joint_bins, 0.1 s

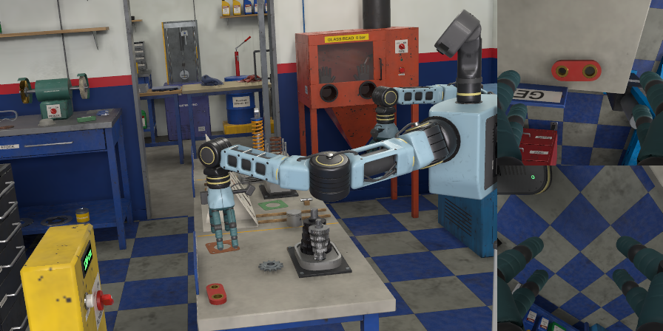R joints 97 61 -90 119 96 -94 57, 414 -220 1003, 0 0 -100, 100 1 0, 66, tips 19 -41 131, 19 41 131, -19 42 131, -19 -41 131. L joints 69 70 -58 68 -100 99 136, 483 534 969, -1 -2 -100, -77 64 0, 110, tips 19 63 131, 19 -63 131, -19 -63 131, -19 63 131. Torso joints 691. Base. Camera -544 1620 1517, 63 -74 -24, -77 -64 -7

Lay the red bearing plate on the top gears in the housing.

128 128 128 128 128 128 128 153 128 128 128 128 128 128 128 128 128 128 128 128 124 121 126 115 126 119 122 252 128 128 128 128 128 128 128 128 128 128 128 128 128 128 128 128
